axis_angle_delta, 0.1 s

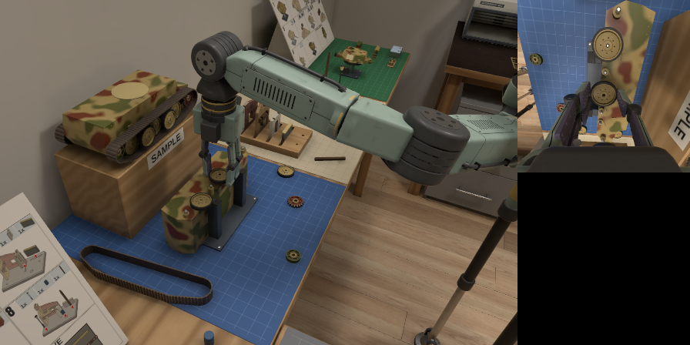R 812 187 138, 0 0 -100, 99 -10 0, 43. Base. Camera 589 814 667, 17 -76 -63, -97 -25 4

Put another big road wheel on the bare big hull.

position: -0.1 -0.1 -0.5; gripper: 3.4
